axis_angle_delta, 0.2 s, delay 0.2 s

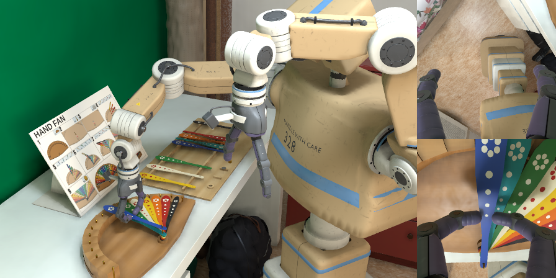R 466 -311 780, 0 0 -100, -82 -58 0, 12, tips 0 -14 130, 0 14 130. L 373 168 1168, 0 0 -100, 0 -100 0, 126, tips 0 75 146, 0 -74 147. Base. Camera 815 900 1678, -39 -80 -46, -90 44 0

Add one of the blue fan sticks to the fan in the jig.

right position: -0.1 0.0 -1.0; rotation: 0.04 -0.94 -0.33 0.1; gripper: 0.0; thumb: 0.0 0.3 -0.2; index: 0.0 -0.4 -0.2
left position: 0.0 0.0 0.0
base: 0.0 0.0 0.0
